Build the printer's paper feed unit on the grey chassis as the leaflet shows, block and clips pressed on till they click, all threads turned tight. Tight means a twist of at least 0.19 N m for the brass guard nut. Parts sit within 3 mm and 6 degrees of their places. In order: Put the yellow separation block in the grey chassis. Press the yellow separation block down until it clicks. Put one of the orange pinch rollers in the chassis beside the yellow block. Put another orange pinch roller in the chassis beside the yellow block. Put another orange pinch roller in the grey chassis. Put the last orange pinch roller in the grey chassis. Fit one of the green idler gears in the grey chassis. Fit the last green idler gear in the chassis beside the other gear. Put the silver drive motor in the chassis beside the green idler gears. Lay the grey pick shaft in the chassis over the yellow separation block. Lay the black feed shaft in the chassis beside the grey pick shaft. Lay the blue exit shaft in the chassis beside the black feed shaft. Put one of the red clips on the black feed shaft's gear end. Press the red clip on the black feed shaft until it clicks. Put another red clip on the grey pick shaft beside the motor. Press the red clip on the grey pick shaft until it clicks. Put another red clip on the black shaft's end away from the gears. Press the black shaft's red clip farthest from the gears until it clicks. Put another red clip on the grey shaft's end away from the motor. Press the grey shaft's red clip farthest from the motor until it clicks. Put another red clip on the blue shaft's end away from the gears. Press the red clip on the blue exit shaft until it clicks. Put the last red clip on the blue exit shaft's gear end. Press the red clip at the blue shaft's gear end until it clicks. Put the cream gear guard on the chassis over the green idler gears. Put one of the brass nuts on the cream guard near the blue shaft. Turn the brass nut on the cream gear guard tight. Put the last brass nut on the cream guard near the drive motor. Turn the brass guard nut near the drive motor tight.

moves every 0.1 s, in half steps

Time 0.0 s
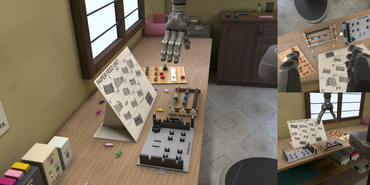C527 R540598539500600500445500416152t500408676i530590678m500590678r470590678e629485533

hold
Ri500503499r500503499
Ri500513494r500513494
Ri500520490r500521490
Ri500528482r500528482
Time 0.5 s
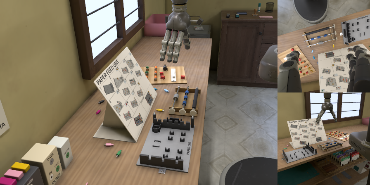C527 R540598539500600500445500416152t500408676i530605672m500590678r470606671e629485533

Ri500522485r500521485
Ri500515489r500512490
Ri500508494
Rr500508494
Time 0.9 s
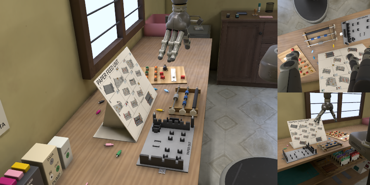C527 R540598539500600500445500416152t500407676i530624657m500590678r470618663e629485533

Rt500501500m500499500r500507494
R498506520500510500500t500509500m500491500
R493516550500528500500t500512500m500488500
R488526582500544500500t500511500m500489500
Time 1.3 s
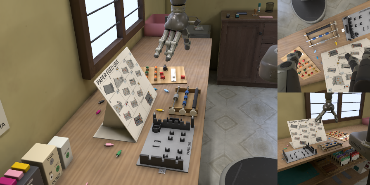C527 R539600546500600500434500425140t500417677i530624658m500580679r470625657e627486535

R484532606500556500500t500509499m500490499
R482536618500562500500t500508499m500489499
R483538620500564502500t500507500m500489500
R483536620500564502500t500507500m500488500
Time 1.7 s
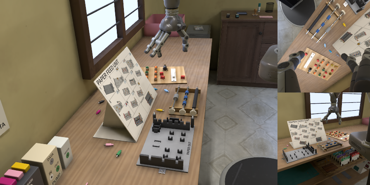C527 R535609573500600500406500465119t500425676i530624658m500568678r470625657e618491541

R482536618500564500500t500507500m500487500
R482538618502564500500t500507500m500488500
R482538618502564502500t500508500m500488500
R482536618502564502500t500508499m500488500
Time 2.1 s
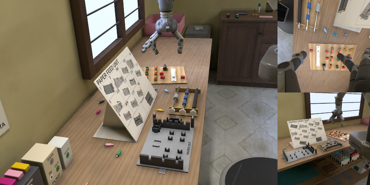C527 R531617599501600499401501515097t500433676i530624658m500553678r470625657e606500551

R485536620502564502500t500509500m500488500
R482536620500564502500t500510500m500488500
R482536618500564502500t500510500m500488500
R486538596502552502500t500510500m500488500
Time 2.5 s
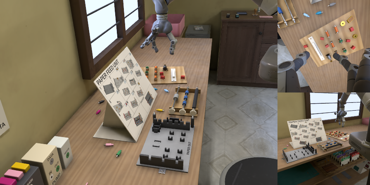C527 R528625626501600499420501560073t500443676i530624658m500539678r470625657e595515563

R489538560502532502500t500509500m500488500
R495524526502516502500t500511500m500488500
R498508508t500512500m500495500
Rt500512500m500495500
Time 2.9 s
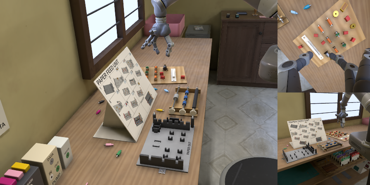C527 R527630632500600500427500569050t500455676i530624658m500528678r470625657e592522568

Rt500512500m500497500
Rt500512500
Rt500513500
Rt500505499m500492498r500499501
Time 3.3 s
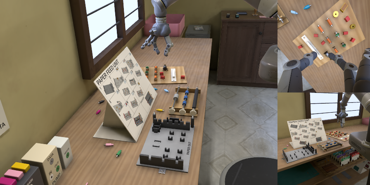C527 R527630631500600500427500568034t500468676i530624658m500525678r470625657e592522568

Rt500502500m500499500r500499500
Rt500504499m500496499 B506500507
Rt500514496i500498502m500485494r500498502 B520500522
R494504498t500504500i500501499m500503501r500503497 B535501539
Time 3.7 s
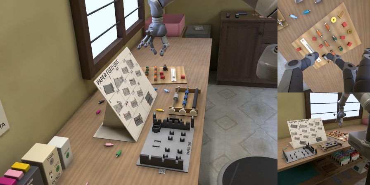C527 R518629628499600500424499565017t500475674i530623659m500515675r470620661e587522567

Rr500503497 B545502550
Rr500505496 B547502552
Rm500505501 B540502544
Ri500502498 B526501530
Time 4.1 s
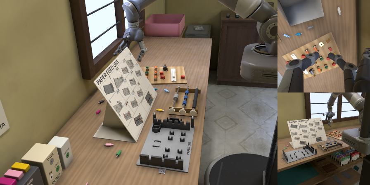C527 R486630612500600500415500553028t500474676i530623658m500525678r470622660e564522563

Rr500504496 B510500511
R508496503
Rr500503497
Rr500504496
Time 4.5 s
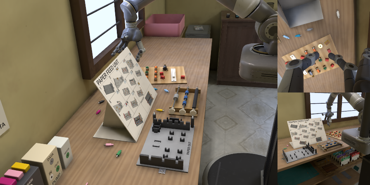C527 R486630612500600500415500553028t500473676i530623659m500525678r470622660e562522562

Rr500503497
Rr500504496
hold
hold
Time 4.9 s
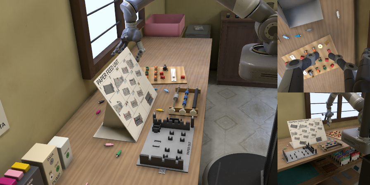C527 R485630612500600500415500553028t500473676i530623659m500525678r470621660e562522562

R500502500500502500500
R496514501500518500500
R491530503502536502500
R487544502504552503500
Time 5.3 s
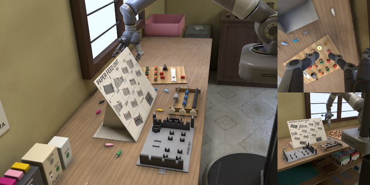C527 R484634612499600501427499568028t500473676i530623659m500525678r470621660e560524561

R487552502504564503500
R486556501504568503500
R485556503506566503500
R487548502504548503500
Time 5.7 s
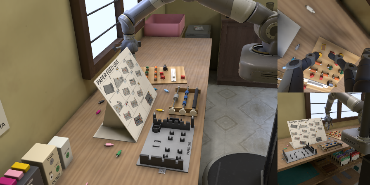C527 R481647613499600504468496595028t500473676i530623659m500525678r470621660e554533557

R494538501502526502500
R500522502
R500508500
hold
R500500498500500500500
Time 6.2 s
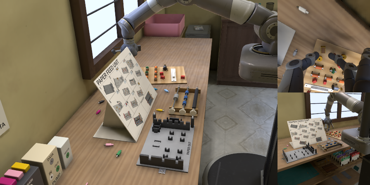C527 R480651613499600505475495597028t500473676i530623659m500525678r470621660e552537557

R500500500
R500510500
R502522500
R500534500
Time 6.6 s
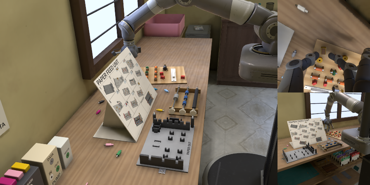C527 R480654613499600505476495597028t500473676i530623659m500525678r470621660e551538557

R500538502
R502532502
R500522500
R500510498
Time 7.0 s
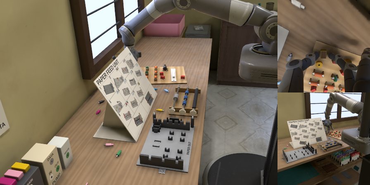C527 R480661613499600505476495597028t500473676i530623659m500525678r470621660e550542558

hold
R500502500
hold
hold
Rt500499500
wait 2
Rt500504500i500502498m500495500r500503497
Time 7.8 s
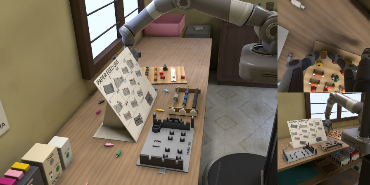C527 R480661613499600505476495597028t500473675i530623659m500525678r470621660e550542558

hold
Rm500495500
Rt500504500m500495500
Rt500504500m500495500
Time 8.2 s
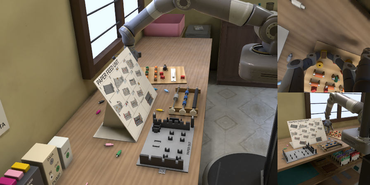C527 R480661613499600505476495597019t500477675i530622660m500520678r470620661e550542558

Rt500504500m500495500
Rt500501500m500496499
Rt500506498i500499500m500488495r500501499
Rt500511495i500496503m500480491r500497502
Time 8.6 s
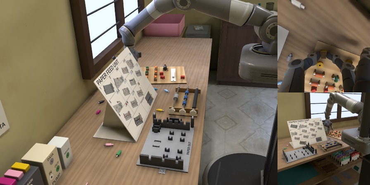C527 R480661613499600505476495597015t500478676i530620661m500517678r470619662e550542558

Rt500513494i500493506m500479490r500494505
R500496500t500514495i500494505m500479491r500493505
R500488500i500495503r500495503
R500474500i500495503r500496503
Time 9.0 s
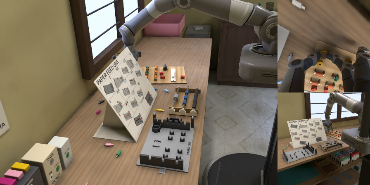C527 R480659613499600505476495597014t500479675i530609669m500516677r470610668e550541558

R500458500i500497502r500494504
R500460500r500493504
R500480500r500497502
Ri500503498r500498501
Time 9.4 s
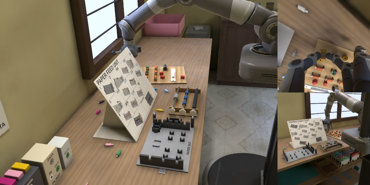C527 R480653613499600505475495597014t500479675i530605672m500516677r470605672e551537557

Rr500497501
Rt500514495r500498501
Ri500504498r500508495
Rr500509495
Rr500509494
